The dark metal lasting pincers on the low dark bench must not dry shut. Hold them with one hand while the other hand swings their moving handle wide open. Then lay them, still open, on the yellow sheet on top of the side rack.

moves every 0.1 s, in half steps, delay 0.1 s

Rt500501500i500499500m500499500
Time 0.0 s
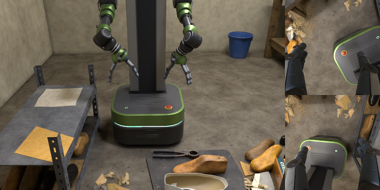C527 R469647595512599490401511487126t500425646i512574647m488574647e446560678 L542654601494599486417503556126t500575645i512426647m488426647e554560676

R506490490498496501500t500509500i500491500m500491500 L500490491500496500500
R514478472499492503500t500512500i500488500m500488500 L500476475501490502500
R527460446496486505500t500511500i500489500m500489500 L501454452500480504500
R541444425496480505500t500510499i500490499m500490499 L502436433501472506500
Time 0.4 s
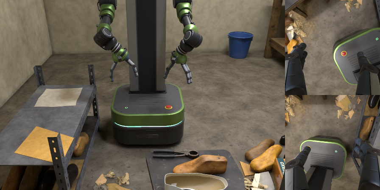C527 R470645592511599490402510485112t500434646i512564647m488564647e446560676 L542652599494599486415502553126t500575645i512426647m488426647e554560675

R549432411494474506500t500511500i500489500m500489500 L504424420499466507500
R553426405493472508500t500511500i500489500m500489500 L503418414500464509500
R552424403493472508500t500512500i500488500m500488500 L503416414500464509500
R552424403492472507500t500511500i500489500m500489500 L502414412500464509500
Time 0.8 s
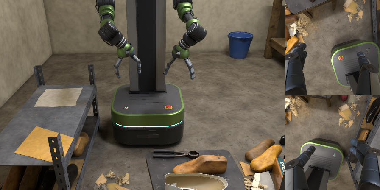C527 R478634578509599488405505470088t500447646i512552647m488552647e444562665 L542640585493599485407498536126t500575645i512426647m488426647e554561671

R552424403492472507500t500511500i500489500m500489500 L501416415498464508500
R552424403492472507500t500511500i500488500m500488500 L500416413498464508500
R552424403491472505500t500512500i500488500m500488500 L501416415498464508500
R552424403491472505500t500512500i500488500m500488500 L501416415498464508500
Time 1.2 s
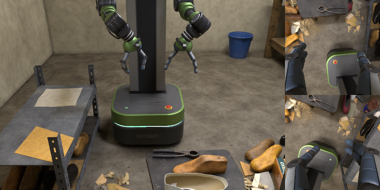C527 R487621561507599485411499455062t500460646i512539647m488539647e447563648 L542626570491598483401494515126t500575645i512426647m488426647e555562663

R552424403491472505500t500512500i500488500m500488500 L501414415495464507500
R552424403491472505500t500509500i500492500m500492500 L502414412495464507500
R552424403490472503500t500510497i500492498m500492498 L501414415495464507500
R550424404490472503500t500504500i500496500m500496500 L501416415495464507500
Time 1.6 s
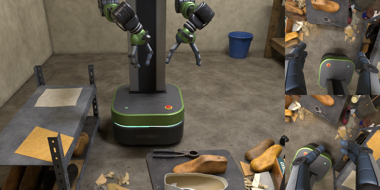C527 R497607542507598481421494439035t500474645i512526647m488526647e454558625 L543609553491597478401489491126t500575645i512426647m488426647e556563653

R550424404490472503500t500508498i500494499m500494499 L501416415495464507500
R551424406490472503500t500516495i500487497m500487497 L501416415495464507500
R550424404489472504500t500503499i500497499m500497499 L501414415494464506500
R550424404488472502500t500496502i500502501m500502501 L501414415494464506500
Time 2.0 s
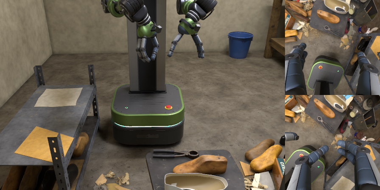C527 R505594525509597476432489428013t500486642i512516645m488516645e461549607 L543595539492596474406485471126t500575645i512426647m488426647e557563642

R550422404489472501500 L501414415494462506500
R550422404489472501500t500494502 L499414414492462507500
R546430413489474501500 L499422423493466504500
R538440429491478500500 L499434436493472504500
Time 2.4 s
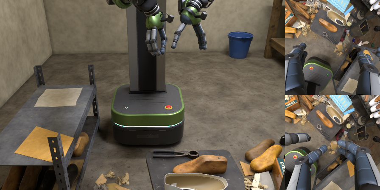C527 R513583510512596473443484419027t500478645i512522647m488522647e467539594 L544583525495595470413481454126t500575645i512426647m488426647e557561633

R527458453494484501500 L499454457495482503500
hold
R503490494
R500496500499500498500 L500496500
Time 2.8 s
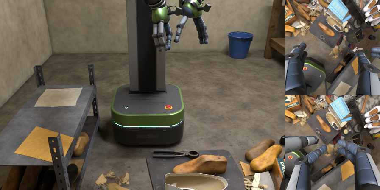C527 R518577502513595471451481415028t500477645i512522647m488522647e471528585 L544576518496595468419478446126t500575645i512426647m488426647e557560626

R498498501
hold
L498500501
R499502503 L498504501
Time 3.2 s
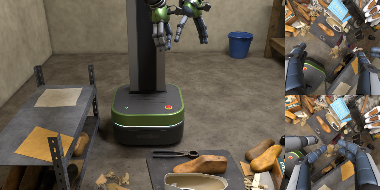C527 R518577502514595471451481415028t500477645i512522647m488522647e471528585 L544576518496595468419478446126t500575645i512426647m488426647e557560626

R499508503e501506497 L499508503e499510498
R499516503e501516497 L499516503e501518497
R499526503e501526497 L499524503e500528496
R498532501e501532497 L498532501e500536496
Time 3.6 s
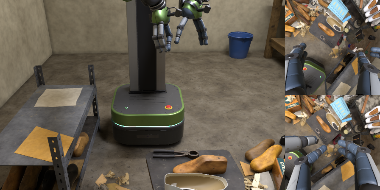C527 R518579502514595471451481415028t500477645i512522647m488522647e471529585 L544578518496594467419478446126t500575645i512426647m488426647e557561626

R498540501e501540497 L498540501e500542496
R498548501e501546497 L498548501e499548498
R499556503e501548497 L499556503e500552500
R499562503e501550497 L499564503e499552503
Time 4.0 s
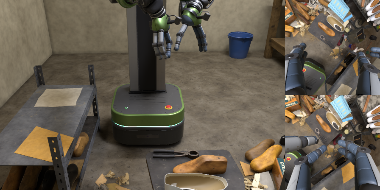C527 R518588502514595471450481415028t500477645i512522647m488522647e471538585 L544586518496594467419478446126t500575645i512426647m488426647e557570626

R499560503e501550497 L499562503e500552500
R499554503e501550497 L499556503e499552498
R499552503e501550497 L498552501e501552497
R499552503e501550497 L498550501e501552497
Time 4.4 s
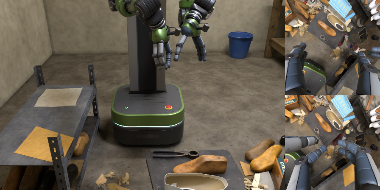C527 R518597502514595471450481415028t500477645i512522647m488522647e471545585 L544596518496595468419478446126t500575645i512426647m488426647e557577626

R499550503e501550497 L498548501e500552496
R498550501e501550497 L499548503e500552496
R498550501e501550497 L501550502e500552496
R498552501e501550497 L501554502e499552498
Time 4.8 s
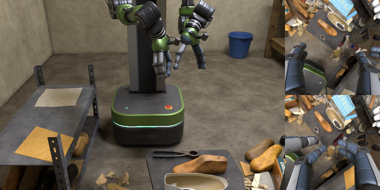C527 R518606502514595471451481415028t500477645i512522647m488522647e471554585 L544604518496595467419478446126t500575645i512426647m488426647e557586626

R499550503e501550497 L498552501e501552497
R499550503e501550497 L498550501e500552496
R499552503e501550497 L498550501e499552498
R499552503e501550497 L499550503e499552498
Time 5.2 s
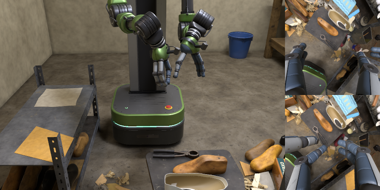C527 R518615502514595471450481415028t500477645i512522647m488522647e471563585 L544614518496595468419478446126t500575645i512426647m488426647e557595626

R498550501e501550497 L499550503e499552498
R498548501e501550497 L499550503e501552497
R498548501e501550497 L498550501e500552496
R499552503e501550497 L500552500e501552497
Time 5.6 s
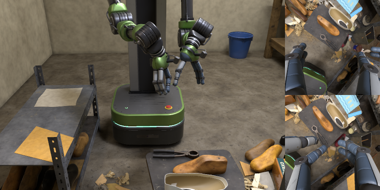C527 R518624502514595471451481415028t500477645i512522647m488522647e471572585 L544623518496595467419478446126t500575645i512426647m488426647e557604626

R499552503e501550497 L500552500e501552497
R499552503e501550497 L501552502e499552498
R499550503e501550497 L499550503e499552498
R498548501e501550497 L499548503e499552498
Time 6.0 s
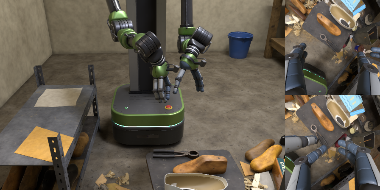C527 R518633502514595471451481415028t500477645i512522647m488522647e471581585 L544632518496594467419478446126t500575645i512426647m488426647e557612626

R498552501e501550497 L498550501e499552498
R498550501e501550497 L498550501e500552496
R499552503e501550497 L498552501e499552498
R499550503e501550497 L498550501e499552498
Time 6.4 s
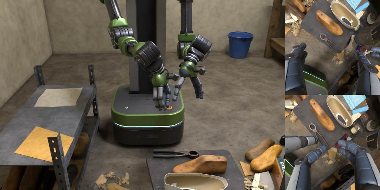C527 R517643502514595471450481415028t500477645i512522647m488522647e471592585 L544641518496595468419478446126t500575645i512426647m488426647e557624626

R499552503e501550497 L498552501e499552498
R499552503e501550497 L501552502e499552498
R498548501e501550497 L501548502e501552497
R498550501e501550497 L501550502e501552497
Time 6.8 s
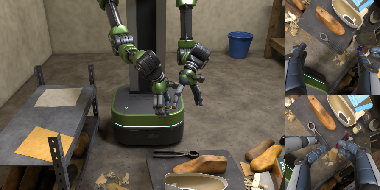C527 R518651502514595471451481415028t500477645i512522647m488522647e471599585 L544649518497595467419478446126t500575645i512426647m488426647e557630626

R498548501e501550497 L498550501e500552496
R501552502e501550497 L498552501e499552498
R501550502e501550497 L498550501e499552498
R501552502e501550497 L500552500e499552498
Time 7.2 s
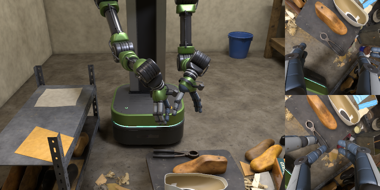C527 R517659502514595471450481415028t500477645i512522647m488522647e471608585 L544658518496595468419478446126t500575645i512426647m488426647e557639626

R498550501e501550497 L500550500e499552498
R498550501e501550497 L500550500e499552498
R498550501e501550497 L499550503e499552498
R498546501e501550497 L499546503e499552498
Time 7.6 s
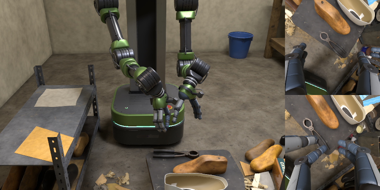C527 R518668502514595471451481415028t500477645i512522647m488522647e471617585 L544667518496594467419478446126t500575645i512426647m488426647e557648626

R499540503e501550497 L499542503e500552496
R499532503e501544497 L500532500e501546493
R501524502e501532497 L500524500e499534494
R500516500e501518497 L500516500e500520496
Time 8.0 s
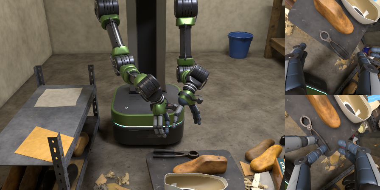C527 R517675502514595471450481415028t500477645i512522647m488522647e471625585 L544674518496594467419478446126t500575645i512426647m488426647e557657626

R500508500
hold
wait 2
R498504501 L498504501
R498516501e501514497 L498516501e499516498
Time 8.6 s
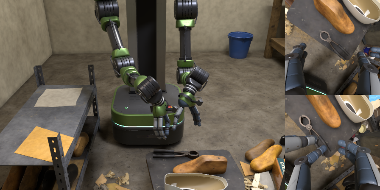C527 R518677502514595471450481415028t500477645i512522647m488522647e471628584 L544676518496594467419478446126t500575645i512426647m488426647e557659625

R499534503e501532497 L498534501e499534498
R499552503e502548499 L499552503e500550500
R501564502e500552500 L501564502e499554503
R500558500e502552499 L501558502e499554503
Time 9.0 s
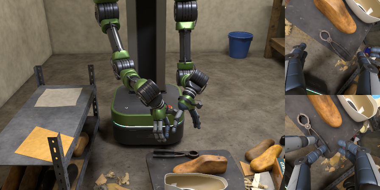C527 R517682502514595471451481415028t500477645i512522647m488522647e471632584 L543681518496595468419478446126t500575645i512426647m488426647e557664626

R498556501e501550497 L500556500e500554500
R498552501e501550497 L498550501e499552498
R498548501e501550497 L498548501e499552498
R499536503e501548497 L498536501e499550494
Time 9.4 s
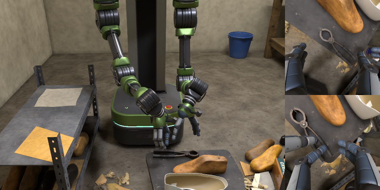C527 R517692502514595471451481415028t500477645i512522647m488522647e471641585 L544691518496595468419478446126t500575645i512426647m488426647e557673626

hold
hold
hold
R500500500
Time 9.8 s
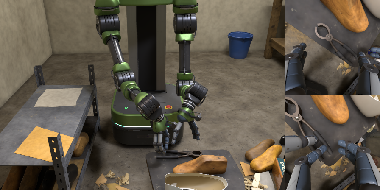C527 R517696502514595471450481415028t500477645i512522647m488522647e471648584 L543695518496594467419478446126t500575645i512426647m488426647e557679625

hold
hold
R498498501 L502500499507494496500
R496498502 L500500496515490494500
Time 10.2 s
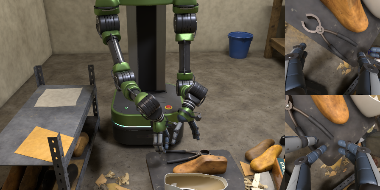C527 R517697502514595471451481415028t500477645i512522647m488522647e471648584 L543695518497595468419478446126t500575645i512426647m488426647e557679625

R492498502 L500498488525484491500
R489498501 L499498482533480489500
R485498501499500503500 L500498475536478487500
R480498502 L502498470538476486500
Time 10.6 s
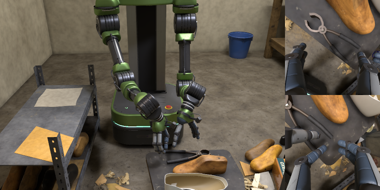C527 R516696502514595470450481415028t500477645i512522647m488522647e470648585 L544696516504598482424491436126t500575645i512426647m488426647e555675615

R476498502 L503500464538476486500
R473498501 L504500461536476487500
R473498501 L503498464531480490500
R475498500 L502498470525484491500
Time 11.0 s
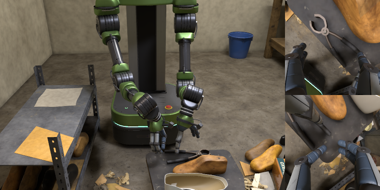C527 R512696502513595470451480415028t500477645i512522647m488522647e469650585 L545696511513599505434513426126t500575645i512426647m488426647e553668600

L501498481515490494500
L501498490
hold
hold
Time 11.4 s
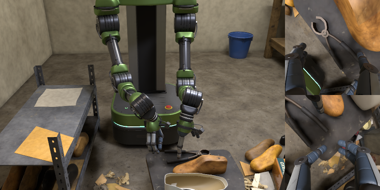C527 R510696502513595470451480415028t500477645i512522647m488522647e468650586 L545696508515598515438521424126t500575645i512426647m488426647e553664595

hold
L500510500500500500500
L500522500
L498534501500498500500
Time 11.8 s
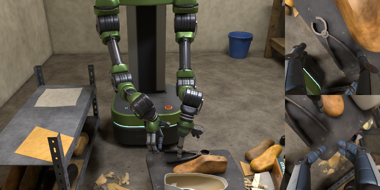C527 R510696502513595470451480415028t500477645i512522647m488522647e468650586 L545698507515598515438521424126t500575645i512426647m488426647e553664595

L498538501
L498538501
L500534500
L500526500
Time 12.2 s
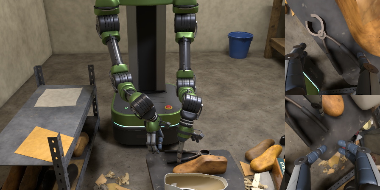C527 R510696502513595470451480415028t500477645i512522647m488522647e468650586 L545704507515598516439521424126t500575645i512426647m488426647e553665596

L499518503
L498508508
L493504515
L489500526
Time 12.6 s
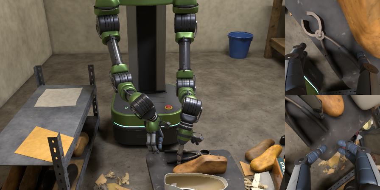C527 R510696502513595470451480415028t500477645i512522647m488522647e468650586 L545707508515598515439521424126t500575645i512426647m488426647e553666598

L485498535
L485498535
L488500532
L491500521
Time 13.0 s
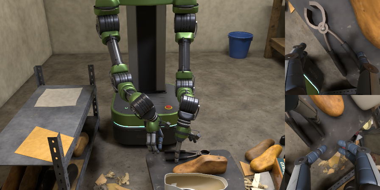C527 R510696502513595470451480415028t500477645i512522647m488522647e468650586 L542707514515598515439521423126t500576645i512426647m488426647e552669602

L496496514
L498478505
R501500502 L500458500500502500500t500499501
R512500505 L502450499494504501500
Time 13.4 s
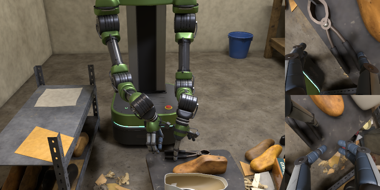C527 R510696502513595470451480415028t500477645i512522647m488522647e468650586 L542704515515598515439521424126t500576645i512426647m488426647e552669603

R526502506 L504458503486508503500t500499500
R536502508499498498500 L510470510476514506500
R539502508 L515478515468520508500
R534500509 L522484520465524510500t500501500
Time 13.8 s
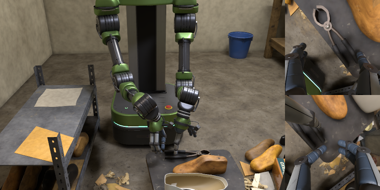C527 R515697503513595470451480415028t500477645i512522647m488522647e470650586 L543698516512599503433510426126t500574646i512426647m488426647e553672608

R534500509502498499500 L529490523463526511500
R534502509 L535494526460526510500
R536502508501498497500 L539498529462524510500
R537502509 L536500528466520509500
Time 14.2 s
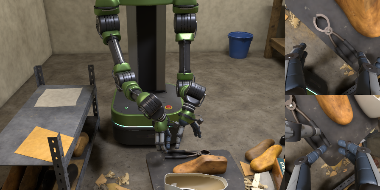C527 R521698505514595471452481414028t500477645i512522647m488522647e473648586 L548697519505598479423490437126t500576646i512426647m488426647e557678622

R537502509501498497500 L529502523474516507500
R527500508 L518502515
L508500507
hold
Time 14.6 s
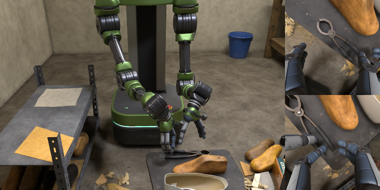C527 R526698506515595472452482414028t500477645i512522647m488522647e475647586 L552697522500595468419481444126t500576646i512426647m488426647e558680629

hold
R500498500 L500500500500500500500
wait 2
R500504500 L501502502508500498500
R502508499503502501500 L501508502517498498500
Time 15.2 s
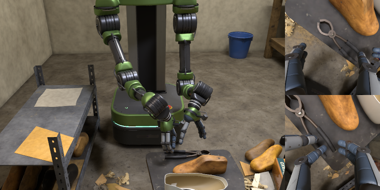C527 R526698506515595472452482414028t500477645i512522647m488522647e475647585 L552697522500595468419481444126t500576646i512426647m488426647e558680629

R501512497508502502500 L500510500528496496500
R501512497511502503500 L501512497534496495500
R502512499511502503500 L501512497536496494500
R502514499510504501500 L501512497536496494500
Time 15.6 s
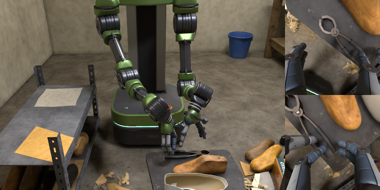C527 R526701505514596476452486414028t500477645i512522647m488522647e476643582 L553700522503599486420494440126t500575646i512426647m488426647e559678620

R502522499509504500500 L500520500531496494500
R500530500507502501500 L500530500523496496500
R498538501 L500538500514498497500
R500536500 L501538502
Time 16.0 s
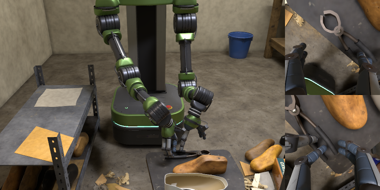C527 R527705505513597480450489414028t500477645i512522647m488522647e477639580 L553704522505600500421504439126t500575646i512426647m488426647e558675615

R498532501 L500530500
R498522501 L500522500
R499512503 L500512500
hold
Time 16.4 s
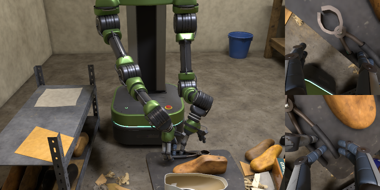C527 R527709505513597481451490414028t500477645i512522647m488522647e478635578 L553709522506600502421506439126t500575646i512426647m488426647e558675615

hold
R498506501t500499501
hold
Lt500499500
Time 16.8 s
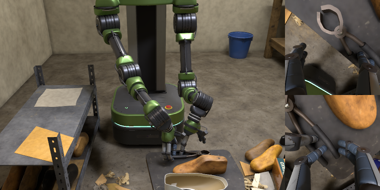C527 R527710505513597481451490414027t500478645i512522647m488522647e478635578 L553710522506600502421506439126t500576646i512426647m488426647e558675615

hold
Rt500503501i500495500m500495500
hold
Rt500504501i500495500m500495500 Lt500499500
Rt500505500i500495500m500499500
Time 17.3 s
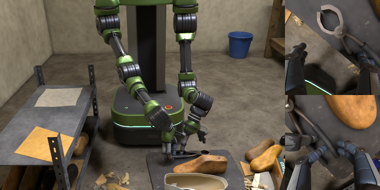C527 R527709505513597482451490414023t500478645i512518647m488519647e478634578 L553710522506600502421506439126t500575645i512426647m488426647e558675615

Ri500495500
Rt500501500i500495500
Ri500495500
Ri500495500m500499499
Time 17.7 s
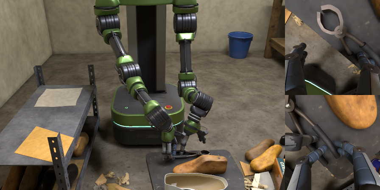C527 R527709505513597482451490413021t500479646i512513647m488520647e478634578 L553710522506600502421506439126t500575645i512426647m488426647e558675615

Ri500495500
Ri500495500
Ri500495500 Lt500501500
Rt500507498i500496498m500495499
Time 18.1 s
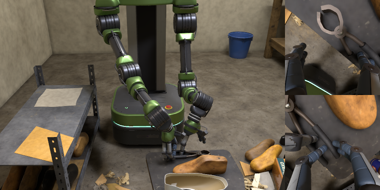C527 R527709505513597482451490413018t500478646i512507647m488520647e478634578 L553710522506600502421506439126t500575645i512426647m488426647e558675615

Rt500518492i500488493m500486495
Rt500529486i500481489m500478491
Rt500530485i500479488m500477490
Rt500528486i500480489m500477490 Lt500499500
hold
